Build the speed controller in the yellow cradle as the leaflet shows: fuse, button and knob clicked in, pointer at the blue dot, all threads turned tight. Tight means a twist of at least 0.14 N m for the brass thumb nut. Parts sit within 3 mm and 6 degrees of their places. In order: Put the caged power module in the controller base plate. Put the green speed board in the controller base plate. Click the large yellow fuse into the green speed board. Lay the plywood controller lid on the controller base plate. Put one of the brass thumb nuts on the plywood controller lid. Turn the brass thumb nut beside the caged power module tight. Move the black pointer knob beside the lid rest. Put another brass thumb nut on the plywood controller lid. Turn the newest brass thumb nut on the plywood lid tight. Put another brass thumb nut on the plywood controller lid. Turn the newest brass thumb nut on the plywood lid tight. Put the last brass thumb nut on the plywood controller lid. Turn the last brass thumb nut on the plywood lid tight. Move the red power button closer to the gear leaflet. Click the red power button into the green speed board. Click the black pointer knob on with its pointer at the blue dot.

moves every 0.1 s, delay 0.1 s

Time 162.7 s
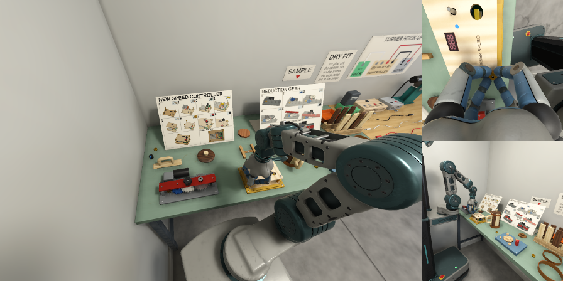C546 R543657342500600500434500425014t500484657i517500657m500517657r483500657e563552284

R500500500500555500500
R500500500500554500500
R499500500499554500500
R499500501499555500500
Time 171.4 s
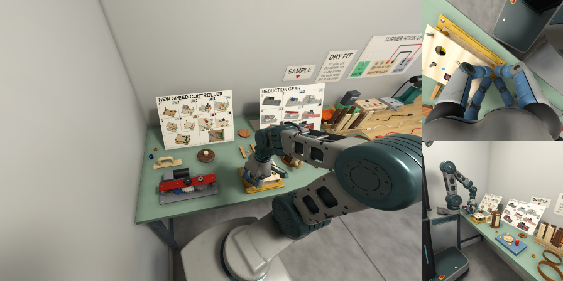C546 R543657342500600500400500505015t500483657i517500657m500517657r484500658e562552284

R500500500500554500500
R500500500500554501500
R499500500500555501500
R499500500500555500500
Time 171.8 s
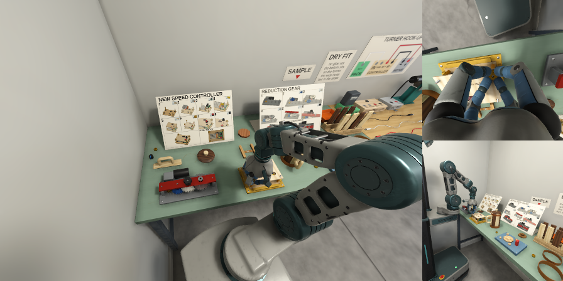C546 R544657342500600500434500575014t500483657i517500657m500517657r484500658e563552285

R500500500500554500500
R500500500500554500500
R500500500500555501500
R499500501500555501500
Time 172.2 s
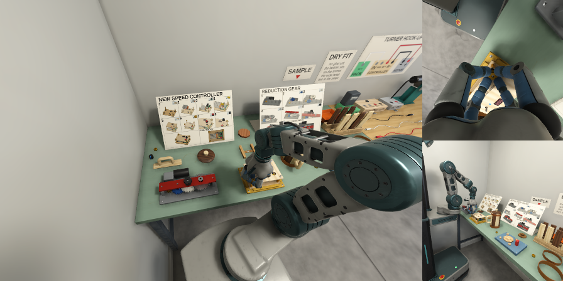C546 R544657342501600500508500600014t500483657i517500657m500517658r484500658e562553284

R499500501500554500500
R500500501500554500500
R500500501500555500500
R500500501500555500500
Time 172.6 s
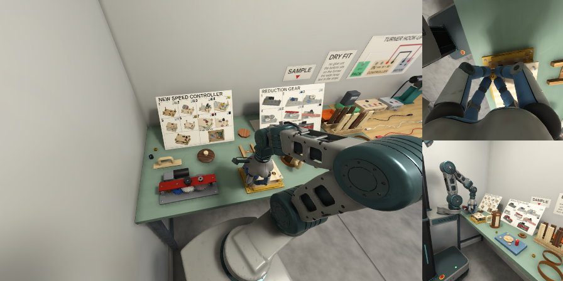C546 R543657342500600500577500564014t500483657i517500657m500517658r484500658e562553284

R500500501500554500500
R500500501501554500500
R500500501501555500500
R500500501500555500500
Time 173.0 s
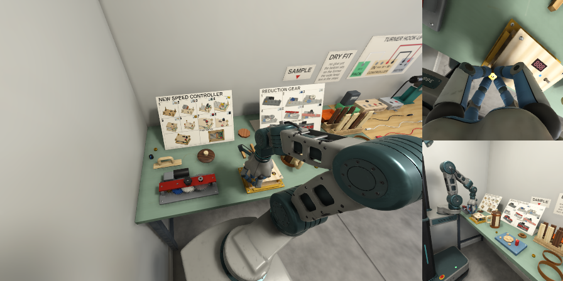C546 R543657342500600500599500489014t500483657i517500657m500517658r484500658e562553284

R500500501500555500500e496500499
R500500501500551500500e496500498
R500500500501532500500e496500498
R500500500501512500500e496500498
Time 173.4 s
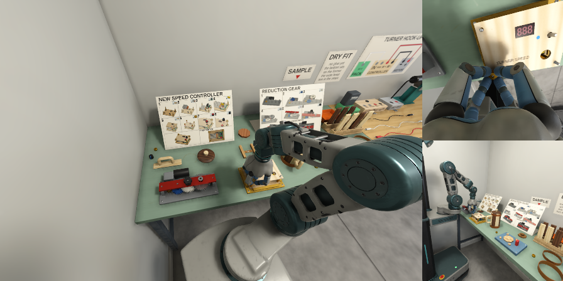C546 R543657342500600500563500422014t500483657i517500657m500517658r484500658e562553284

Re496500498
Rt500506497i491500495m500489495r511500494e495501499
Rt500504498i493500496m499491496r509500495
hold
Rt500503499i494500498m500493497r507500497
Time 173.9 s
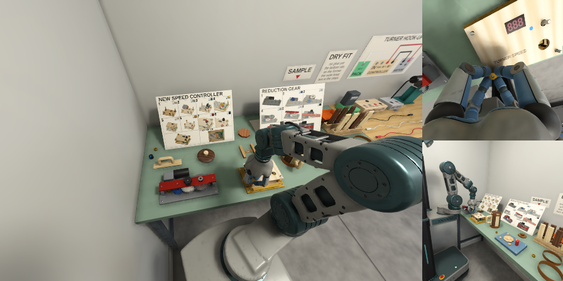C546 R543657342500600500554500416016t500483657i518500657m500518658r483500658e562553284

Rt500501499i498500499m500498499r503500499
Rt500499500i501500500m500501500r499500500
Rt500497500i503500500m500503500r497500500
Rt500495500i505500500m500505500r495500500
Rt500494500i506500500m500507499r493500499
Rt500496500i504500500m500505499
Rm500502500r497500500
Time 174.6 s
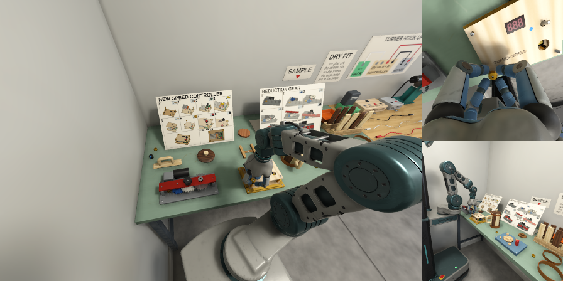C546 R543657342500600500554500416027t500477657i523500657m500523658r477500658e562553284

R500500500500497500500
R500499500500478500500e503497504
R500499500500457500500
R500499499500447500500
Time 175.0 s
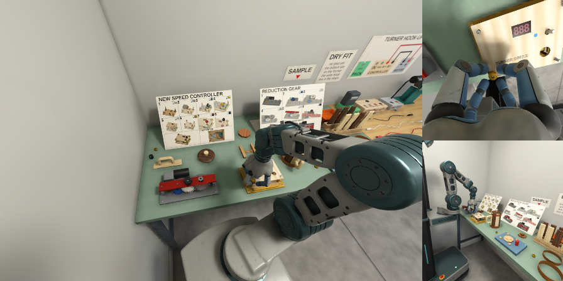C546 R543657342500600500571500429029t500476657i524500657m500524658r475500658e563552284

R499500501500446500500
R500500501500446500500
R501500500500445500500
R500500500500445500500
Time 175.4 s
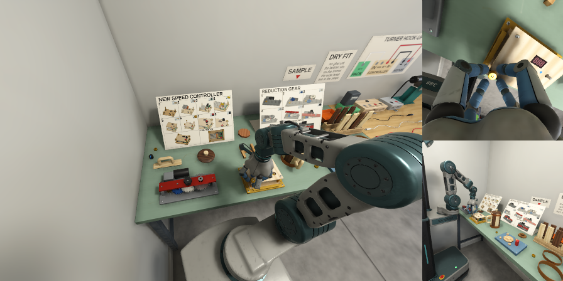C546 R543657342500600500600500501029t500476657i524500657m500524658r475500658e563552285

R499500500500446500500
R500500500500446500500
R500500500500445500500
R500500500500445500500
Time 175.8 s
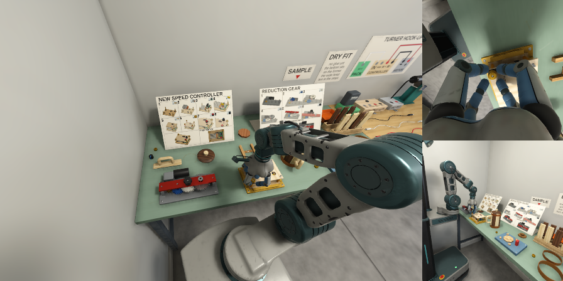C546 R543657342500600500569500573029t500476657i524500657m500524658r475500658e563552285

R500500500500446500500
R500500500500446500500
R500500500500446500500
R500500500500445500500
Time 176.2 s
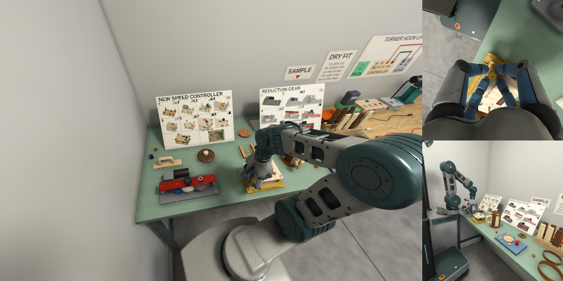C546 R543657342500600500496500600029t500476657i524500657m500524658r475500658e563552285

R500500500500445500500
R500500500500446500500
R500500500500446499500
R500500500500446499500
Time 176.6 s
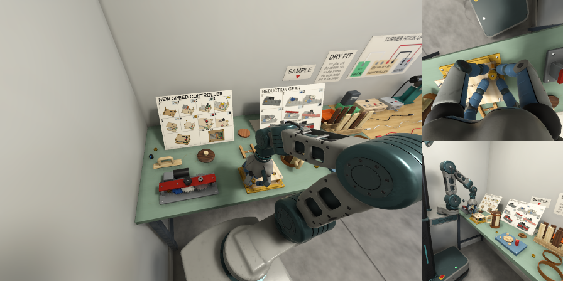C546 R543657342500600500425500566029t500476657i524500657m500524658r475500658e563552284

R500500500500445500500
R500500500500445500500
R500500500500446500500
R499500500500446500500
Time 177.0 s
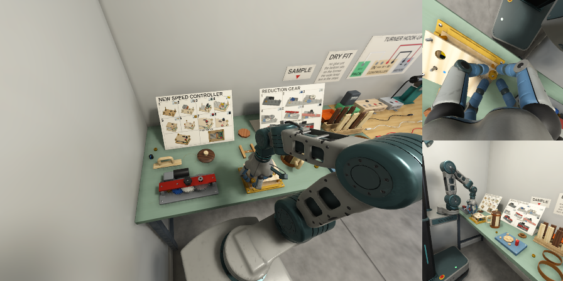C546 R543657342500600500400500492029t500476657i524500657m500524658r475500658e563552285

R500500500500445500500
R500500500501445500500
R500500500501449500500
R500500500500468500500
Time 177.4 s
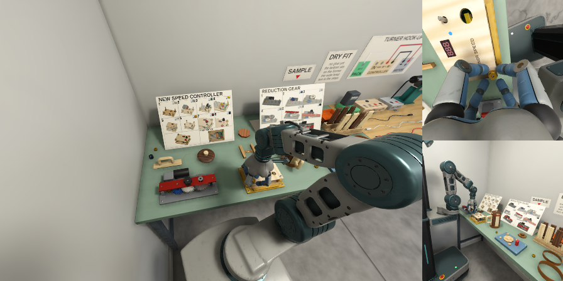C546 R543657342500600500436500423029t500476657i524500657m500524658r475500658e563552285

hold
R500500500500498500500
hold
hold
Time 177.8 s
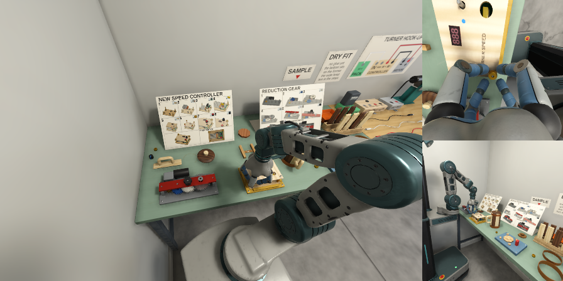C546 R543657342500600500452500412029t500476657i524500657m500524658r475500658e563552285

Rt500504501i496500501m500494500r506500500
hold
Rt500505500i496500500m500494500r506500500
Rt500506500i494500500m500494500r506500500
Rt500506500i494500500m500494500r506500500
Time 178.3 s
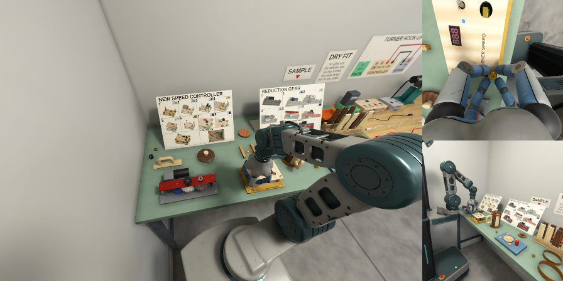C546 R543657342500600500452500412020t500480658i521500658m500519658r481500658e563552285

Rt500503500m500499500r501500500
Rt500503498i497500498m500495497r504500498
R500500500t500506496i492500495m500490494r509500495
Rt500509495i488500493m500485492r514500492
Rr514500493
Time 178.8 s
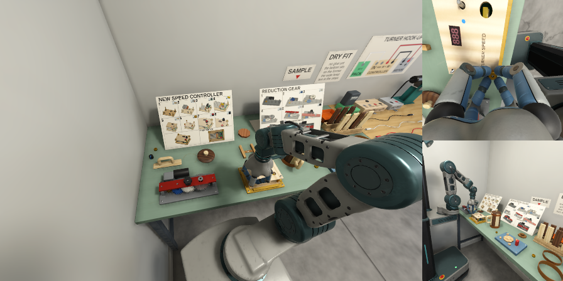C546 R543657342500600500452500412015t500483658i518500658m500517658r483500658e563552285

R500499500500504500500i488500494
R500499500500523500500
R500500500500543500500
R500500500500552500500
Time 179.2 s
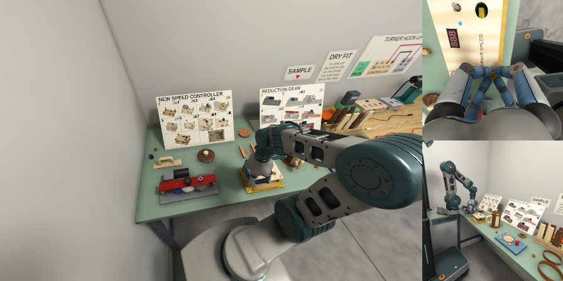C546 R543657342500600500441500420014t500483657i517500657m500517658r484500658e563552285

R500500500500554500500
R500500500500555500500
R500500500500555500500
R500500500499554500500
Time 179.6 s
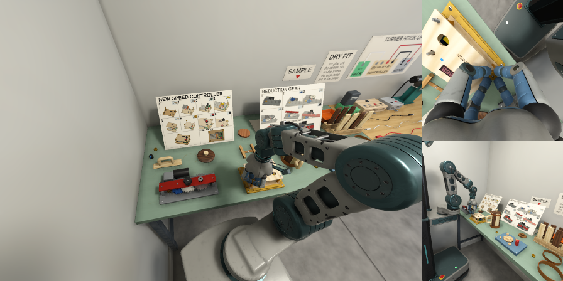C546 R543657342500600500401500485014t500483657i517500657m500517658r484500658e563552284

R500500500499554500500
R500500500500555500500e501499503
R499500500500555500500
R500500500500554500500
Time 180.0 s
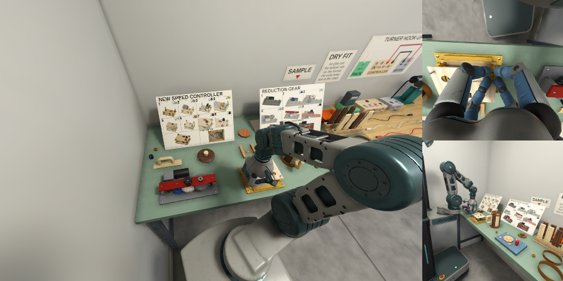C546 R544657342500600500420500560014t500483657i517500657m500517658r484500658e563552284

R500500501500554500500
R500500500500555500500
R500500500500555500500
R500500500500554500500
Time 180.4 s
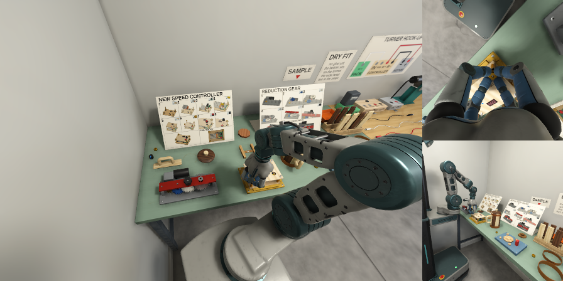C546 R543657342500600500488500599014t500483657i517500657m500517658r484500658e562552285

R500500500500554500500
R500500500500555500500
R500500501500555500500
R500500501500555500500
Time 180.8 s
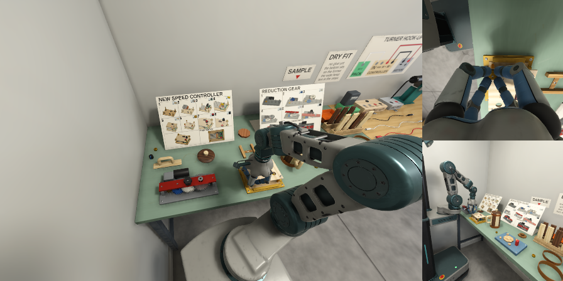C546 R543657342500600500563500578014t500483657i517500657m500517658r484500658e562553284

R500500500501554500500
R500500500501554500500
R500500500500555500500
R500500501500555500500
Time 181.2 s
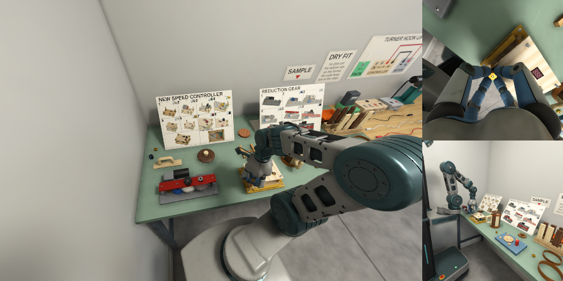C546 R543657342500600500600500510014t500483657i517500657m500517658r484500658e562553284

R500500501500554500500
R500500500501554500500
R500500500500551500500e496500498
R500500500500533500500e496500498
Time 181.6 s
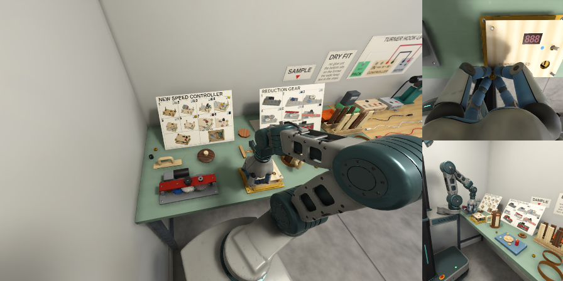C546 R543657342500600500576500435014t500483657i517500657m500517658r484500658e562553284

Re496501497
Re496501497
Re496501498
hold
hold
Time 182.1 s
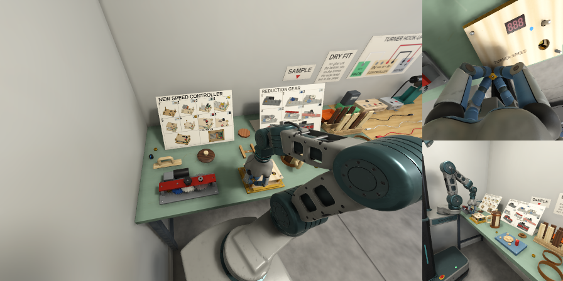C546 R543657342500600500555500416014t500483657i517500657m500517658r484500658e562553284

Rt500506497i491500495m500490495r510500495
Rt500502499i497500499m500497499r503500499
Rt500499500i501500500m500501500r499500500
Rt500497500i503500500m500503500r497500500
Rt500495500i505500500m500505500r495500500
R500500500t500493499i507500499m500507499r493500499
Rt500495500i504500500m500505500
Rt500498500m500502500r497500500
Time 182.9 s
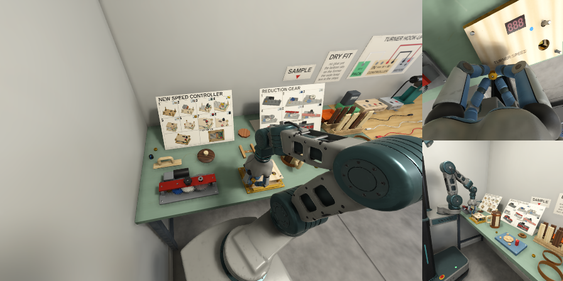C546 R543657342500600500555500416025t500478657i522500657m500522658r478500658e562553284

R500500500500497500500
R500499500500478500500e503497502
R500499500500458500500
R500499500500448500500
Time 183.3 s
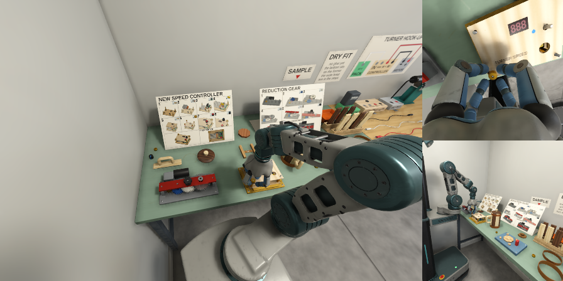C546 R544657342500600500565500424029t500476657i524500657m500524658r475500658e563552284

R499500501500446500500
R500500500500445500500
R500500499500445501500
R500500500500446501500
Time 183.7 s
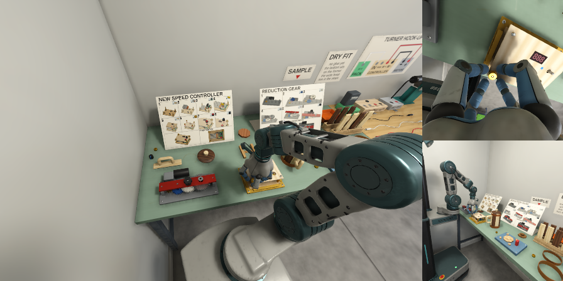C546 R543657342500600500600500492029t500476657i524500657m500524658r475500658e563552285

R500500501500446500500
R500500500500446500500
R500500500500445500500
R500500500500445500500
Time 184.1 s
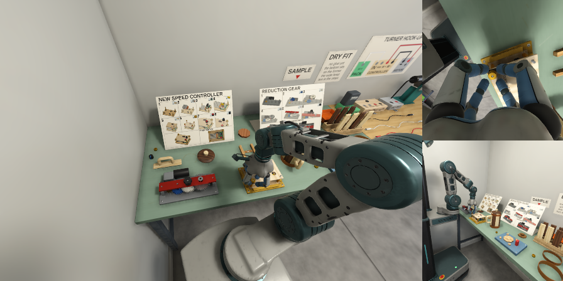C546 R543657342500600500576500565029t500476657i524500657m500524658r475500658e563552285

R500500500500446500500
R500500500500446500500
R500500500500446500500
R500500500500446499500
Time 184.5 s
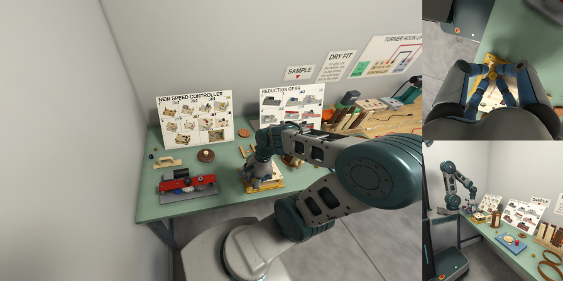C546 R543657342500600500506500600029t500476657i524500657m500524658r475500658e563552285

R500500500500445499500
R500500500500445500500
R500500500500446500500
R500500500500446500500
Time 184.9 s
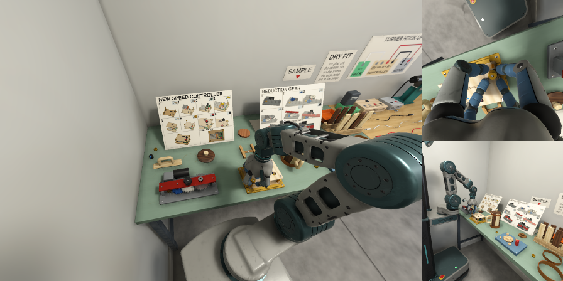C546 R543657342500600500432500573029t500476657i524500657m500524658r475500658e563552285

R499500500500446500500
R500499500500446500500
R500499500500445500500
R500500500500445500500
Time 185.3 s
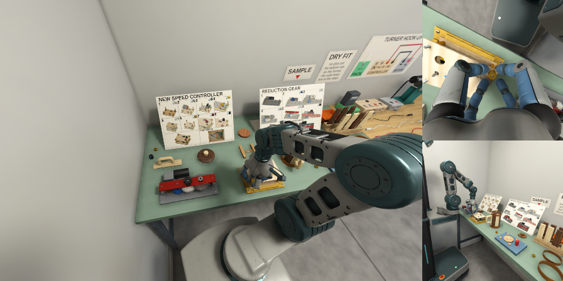C546 R543657342500600500400500503029t500476657i524500657m500524658r475500658e563552285

R500500500500446500500
R500500500501446500500
R500500500501449500500
R500500500500468500500
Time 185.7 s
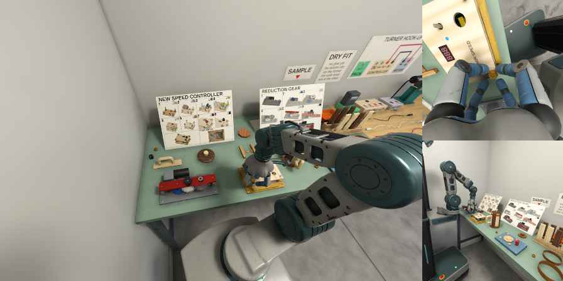C546 R543657342500600500428500430029t500476657i524500657m500524658r475500658e563552285

R500500500500488500500
hold
hold
Rt500505500i495500500m500494500r506500500
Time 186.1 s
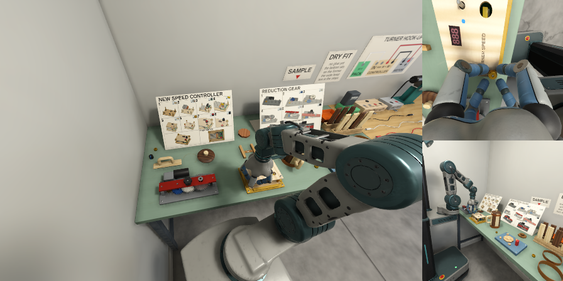C546 R543657342500600500452500412029t500476657i524500657m500524658r475500658e563552284

hold
Rt500505500i495500500m500494500r506500500
Rt500505500i495500500m500494500r506500500
Rt500505500i495500500m500494500r506500500
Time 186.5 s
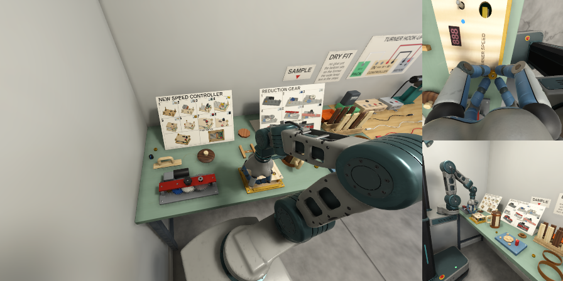C546 R543657342500600500451500413019t500481657i520500657m500519658r481500658e563552284

Rt500501500i498500500m500499499r503500499
Rt500503498i495500497m500494496r505500497
Rt500506497i491500495m500489494r510500495
R500500500500504500500t500508496i488500493m500486493r513500493
R500500500500522500500
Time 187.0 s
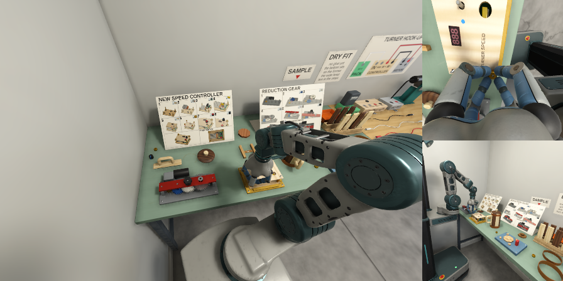C546 R543657342500600500451500413015t500483657i517500657m500517658r483500658e563552284

R500501500500542500500
R500501500500552500500i489500495
R500501500500554500500
R500501500499555500500
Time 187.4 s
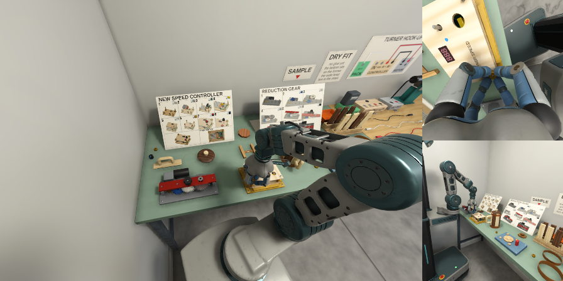C546 R543657342500600500415500447014t500483657i517500657m500517657r484500657e563552284

R500501500499555500500
R500501500500555500500
R500501500500554500500e501499502
R500501500500554500500
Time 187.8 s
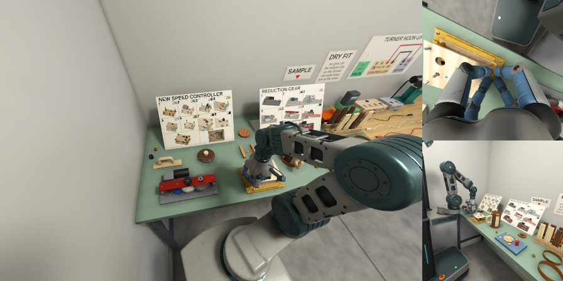C546 R543657342500600500403500525014t500483657i517500657m500517657r484500657e562553284

R500501500500555500500
R499501500500555500500
R500501500500554501500
R500501500500554501500
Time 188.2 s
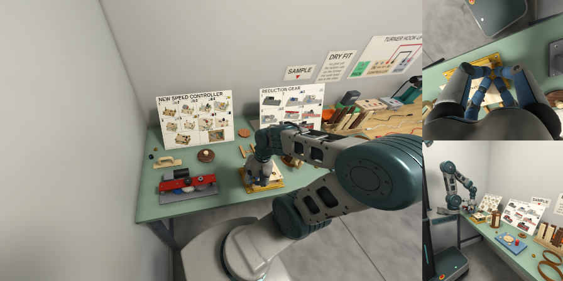C546 R544657342501600500451500587014t500483657i517500657m500516657r484500657e563552284

R499500500500555500500
R499500500500555500500
R500501500500554500500
R500501500500554501500
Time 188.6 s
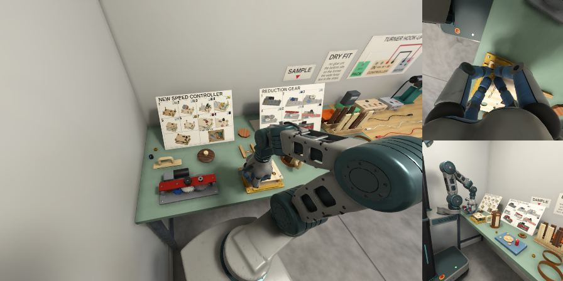C546 R543657342501600500528500596014t500483657i517500657m500517657r484500657e562553284

R500501500500555501500
R500500500500555500500
R500500501500555500500
R500501501500554500500
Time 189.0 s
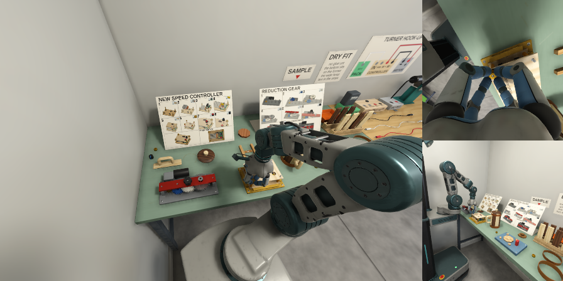C546 R543657342500600500588500547014t500483657i517500657m500517657r484500657e562553284

R500501500500554500500
R500500500500555500500
R500500501500555500500
R500501501500555500500
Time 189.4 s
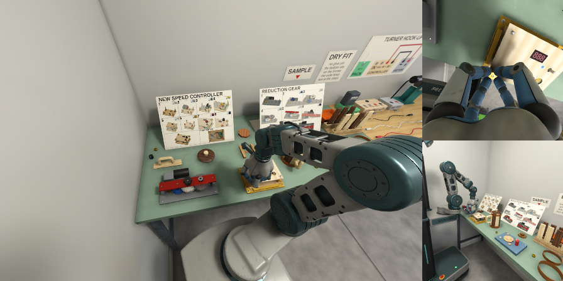C546 R543657342500600500595500469014t500483657i517500657m500517657r484500657e562553284

R500501500500551500500e496500499
R500500500500532500500e496500499
R500500500500512500500e496500498
Re496500499
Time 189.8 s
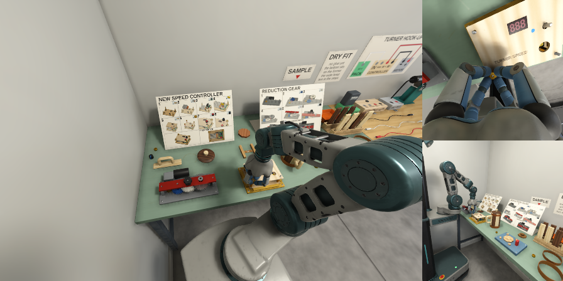C546 R543657342500600500555500417014t500483657i517500657m500517657r484500657e562553284

Re496500499
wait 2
Rt500506497i492500496m500491495r509500495
Rt500502499i497500499m500497499r503500499
Rt500499500i501500500m500501500r499500500
Rt500497500i503500500m500503500r497500500
Rt500495500i505500500m500505500r495500500
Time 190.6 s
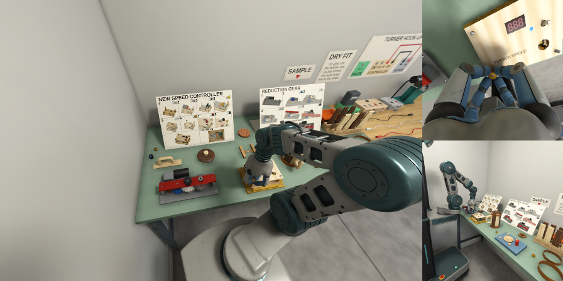C546 R543657342500600500554500416017t500482657i518500657m500518658r482500658e562553284

Rt500493500i507500500m500507500r493500500
Rt500496500i504500500m500505500r495500500
hold
R500500500501497500500
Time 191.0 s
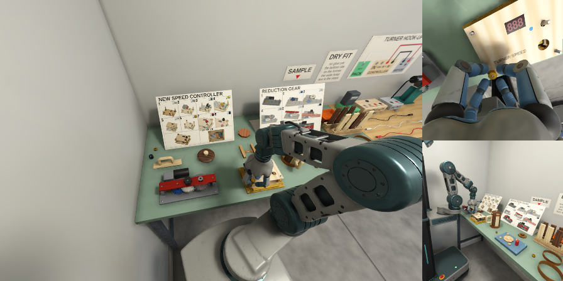C546 R543657342500600499554500416029t500476657i524500657m500524658r476500658e562553284

R500500500501479500500e504497503
R500499500500460500500
R500499500500451500500
R499500501500450500500
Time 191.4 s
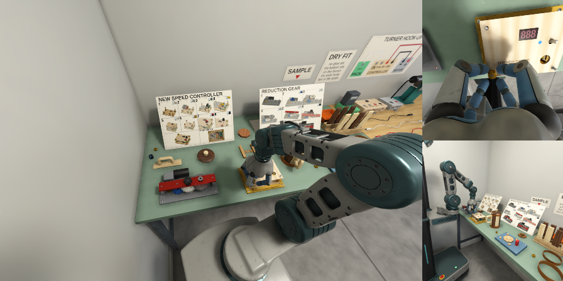C546 R543657342500600500582500443030t500476657i524500657m500525658r475500658e563552285

R500500500500449500500
R500500500500449500500
R500500500500449500500
R500500500500453500500
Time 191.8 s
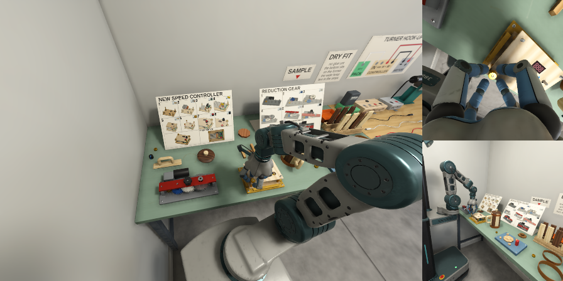C546 R543657342500600500599500513030t500476657i524500657m500525658r475500658e563552285

R500501500500470500500
R500503500
R500503500500498500500
hold
